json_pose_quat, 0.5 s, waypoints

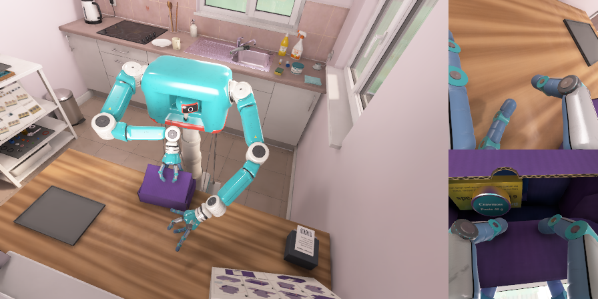R 413 20 979, 60 9 -80, 55 68 49, 48, tips 0 -32 122, 31 0 122, 0 29 122, -32 0 122. L 620 96 915, 41 -76 -50, 17 -48 86, 29, tips 0 22 123, 90 0 114, 0 -21 123, -92 0 112. Base. Camera 991 290 1840, -69 -5 -72, -16 98 10
{"right": {"position": [0.413, 0.020, 0.979], "rotation": [0.271, 0.365, 0.875, 0.165], "gripper": 0.048, "thumb": [0.000, -0.032, 0.122], "index": [0.031, 0.000, 0.122], "middle": [0.000, 0.029, 0.122], "ring": [-0.032, 0.000, 0.122]}, "left": {"position": [0.620, 0.096, 0.915], "rotation": [0.478, 0.848, 0.179, 0.142], "gripper": 0.029, "thumb": [0.000, 0.022, 0.123], "index": [0.090, 0.000, 0.114], "middle": [0.000, -0.021, 0.123], "ring": [-0.092, 0.000, 0.112]}, "base": [0.000, 0.000, 0.000]}

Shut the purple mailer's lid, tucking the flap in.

{"right": {"position": [0.415, 0.019, 0.978], "rotation": [0.272, 0.366, 0.875, 0.164], "gripper": 0.058, "thumb": [0.000, -0.035, 0.122], "index": [0.037, 0.000, 0.123], "middle": [0.000, 0.036, 0.123], "ring": [-0.040, 0.000, 0.124]}, "left": {"position": [0.621, 0.096, 0.915], "gripper": 0.030, "index": [0.094, 0.000, 0.110], "ring": [-0.097, 0.000, 0.108]}, "base": [0.001, 0.000, 0.000]}
